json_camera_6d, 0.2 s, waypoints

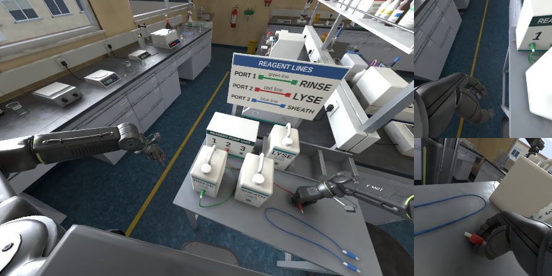R 425 304 631, -4 77 64, -99 -10 6, 18, tips 12 24 104, 20 54 106, 5 55 105, -8 34 55, -17 33 50. L -196 104 608, 40 83 39, 23 32 -92, 28, tips 13 -19 104, 20 -60 105, 5 -60 105, -9 -34 55, -18 -34 49. Base. Camera 688, 0 -66 -75
{"right": {"position": [0.425, 0.304, 0.631], "rotation": [-0.112, 0.635, -0.764, -0.993, -0.101, 0.061], "gripper": 0.018, "thumb": [0.012, 0.024, 0.104], "index": [0.020, 0.054, 0.106], "middle": [0.005, 0.055, 0.105], "ring": [-0.008, 0.034, 0.055], "little": [-0.017, 0.033, 0.050]}, "left": {"position": [-0.196, 0.104, 0.608], "rotation": [0.884, -0.463, 0.064, 0.235, 0.322, -0.917], "gripper": 0.028, "thumb": [0.013, -0.019, 0.104], "index": [0.020, -0.060, 0.105], "middle": [0.005, -0.060, 0.105], "ring": [-0.009, -0.034, 0.055], "little": [-0.018, -0.034, 0.049]}, "base": [0.000, 0.000, 0.000]}

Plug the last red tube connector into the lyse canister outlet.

{"right": {"position": [0.426, 0.304, 0.632], "rotation": [-0.112, 0.635, -0.765, -0.993, -0.100, 0.062], "gripper": 0.010, "thumb": [0.012, 0.027, 0.104], "index": [0.020, 0.048, 0.106], "middle": [0.005, 0.050, 0.105], "ring": [-0.008, 0.034, 0.055], "little": [-0.017, 0.033, 0.050]}, "left": {"position": [-0.196, 0.104, 0.608], "rotation": [0.884, -0.462, 0.064, 0.235, 0.322, -0.917], "gripper": 0.029, "thumb": [0.013, -0.018, 0.104], "index": [0.020, -0.060, 0.105], "middle": [0.005, -0.061, 0.105], "ring": [-0.009, -0.034, 0.055], "little": [-0.018, -0.034, 0.049]}, "base": [0.000, 0.000, 0.000]}
